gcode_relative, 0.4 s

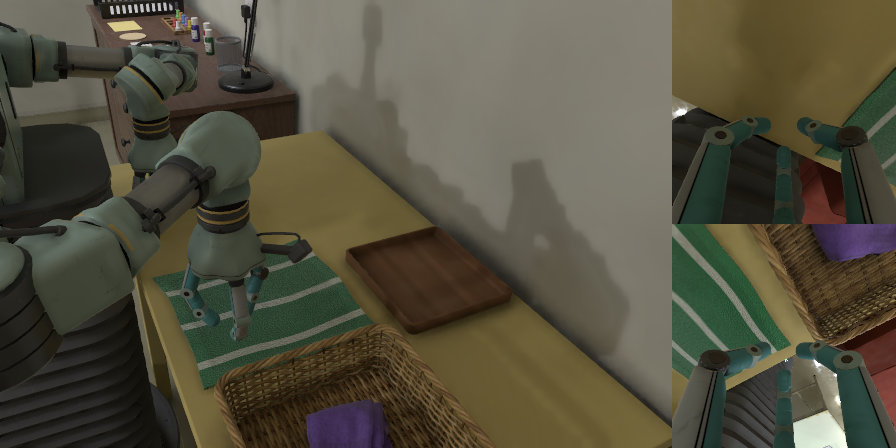R 326 -418 125, 0 0 -100, -87 -49 0, 33, tips 0 -26 146, 21 12 146, -21 12 146. L 309 -25 77, 0 0 -100, 88 -48 -1, 35, tips 0 26 147, 22 -13 147, -22 -13 147. Base. Camera 191 -984 634, 37 76 -53, 91 -42 3

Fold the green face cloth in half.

T1 G91 G1 X-19.4 Y28.7 Z-15.9 A-0.1 B0.0 C-16.2 S35.7
T2 G91 G1 X-18.2 Y-68.8 Z-7.1 A-0.3 B0.0 C15.9 S35.5
